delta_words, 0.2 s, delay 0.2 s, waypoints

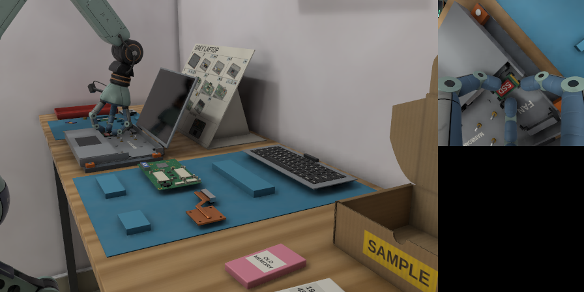R -345 325 1277, -28 95 -13, 72 30 63, 30, tips 0 -23 132, 20 12 132, -20 11 132. Base. Camera 345, 0 28 96, 100 2 0

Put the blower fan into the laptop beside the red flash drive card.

R up 27 tipaway 4 tipright 10 open 1t500500500i500499501m500500500 B500500499
